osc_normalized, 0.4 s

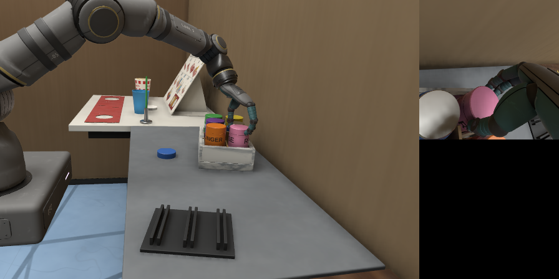R 598 107 103, 0 0 -100, 55 -83 0, 44, tips 12 10 105, 18 67 105, 3 67 105. Base. Camera 333 -606 293, 24 93 -29, 97 -23 7

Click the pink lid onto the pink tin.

[0.000, 0.004, 0.039, 0.000, 0.000, 0.000, 0.21, -0.015, -0.199, 0.050, 0.003, 0.132, 0.026, 0.000, 0.071, 0.014, 0.000, 0.000, 0.000]
